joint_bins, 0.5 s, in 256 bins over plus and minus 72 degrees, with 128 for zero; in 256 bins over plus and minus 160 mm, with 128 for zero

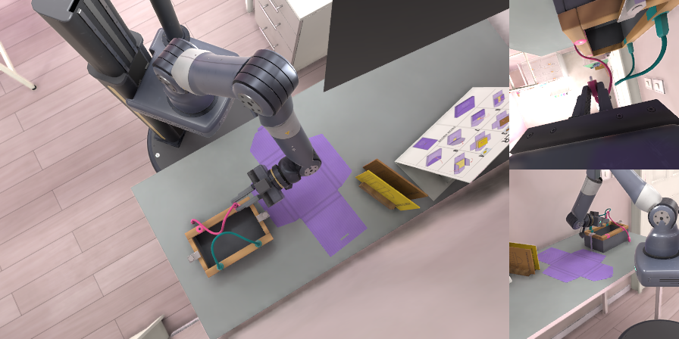R joints 15 52 99 -62 86 152, 322 -277 179, -59 -76 -29, 79 -61 -1, 16. Torso joints 496. Camera 396 -321 1142, -7 16 -99, 94 35 -1

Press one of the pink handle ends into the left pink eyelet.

128 137 126 128 126 134 0 128
